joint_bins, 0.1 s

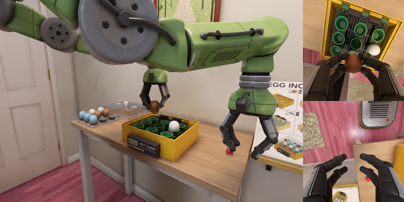R joints 24 -32 67 63 139 120 25, 396 -338 126, 0 0 -100, 0 100 0, 31, tips 18 -24 147, 18 23 147, -18 24 147, -18 -24 147. L joints -31 -24 81 40 138 120 -80, 426 -3 169, 0 1 -100, 36 -93 -1, 20, tips 19 18 146, 18 -19 146, -18 -19 146, -18 18 146. Torso joints 847. Base. Camera -21 -409 320, 71 67 -21, 69 -73 0

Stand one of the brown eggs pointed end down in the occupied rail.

128 128 128 128 128 128 128 63 128 128 128 128 128 128 128 128 128 128 128 128 119 137 120 124 130 123 126 11 128 128 128 128 128 128 128 128 128 128 128 128 128 128 128 128
